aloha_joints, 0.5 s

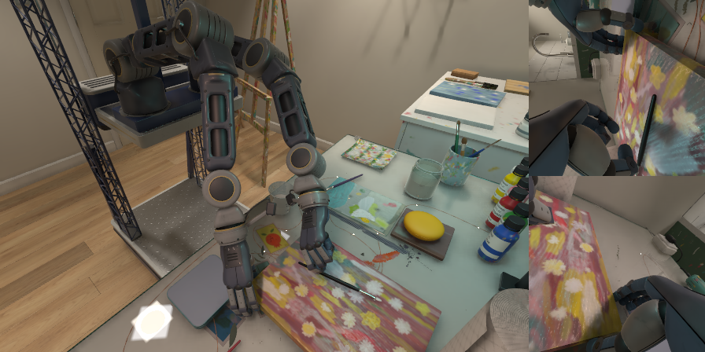R joints -3 69 -28 83 129 9 -73, 841 -310 16, 18 17 -97, 66 -75 0, 57, tips 13 5 104, 18 72 105, 3 79 105, -10 79 102. L joints -8 84 35 46 13 5 -108, 934 -187 55, 65 5 -76, -18 98 -9, 11, tips 14 -23 90, 14 -56 92, 6 -36 62, -8 -34 55. Torso joints 548. Camera 1047 -514 519, -52 61 -60, 76 65 0
[-0.143, 1.470, 0.608, 0.794, 0.229, 0.089, -1.884, 0.14, 0.014, -0.023, 0.090, 0.014, -0.056, 0.092, 0.006, -0.036, 0.062, -0.008, -0.034, 0.055, -0.057, 1.212, -0.490, 1.445, 2.252, 0.156, -1.269, 0.71, 0.013, 0.005, 0.104, 0.018, 0.072, 0.105, 0.003, 0.079, 0.105, -0.010, 0.079, 0.102, 0.548]

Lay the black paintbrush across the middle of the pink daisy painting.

[0.067, 1.248, 0.698, 1.203, 0.194, -0.020, -1.897, 0.14, 0.014, -0.022, 0.090, 0.014, -0.057, 0.091, 0.006, -0.036, 0.063, -0.008, -0.034, 0.055, -0.057, 1.213, -0.489, 1.445, 2.252, 0.155, -1.268, 0.70, 0.014, 0.006, 0.104, 0.018, 0.071, 0.105, 0.003, 0.078, 0.105, -0.010, 0.080, 0.102, 0.548]
